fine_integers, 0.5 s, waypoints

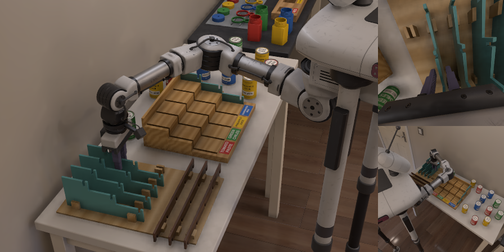R 666 392 67, 0 0 -100, -33 94 0, 24. Base. Camera -276 1234 1056, 51 -64 -57, -79 -61 -3
66551,39165,6716,-5220,30952,-29,2415,0,0,0

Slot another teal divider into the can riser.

66523,39259,6713,-5219,30953,-28,15,-15,-25,-1
